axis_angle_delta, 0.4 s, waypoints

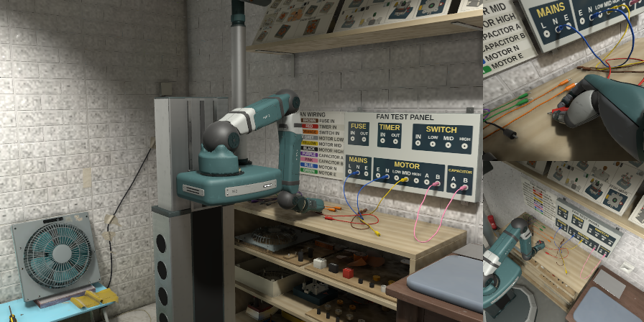R -37 544 10, -64 60 -48, 68 73 1, 1, tips 17 35 124, 17 57 125, 6 44 69. Base. Camera 1120 -815 457, -76 64 -14, 65 76 -1

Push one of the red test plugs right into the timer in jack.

position: 0.4 -0.3 1.4; rotation: -0.57 0.41 -0.72 0.7; gripper: 0.0; thumb: -0.1 1.3 -0.4; index: 0.1 -1.3 -0.5; middle: 0.0 0.0 -0.5
base: 0.0 0.0 0.0
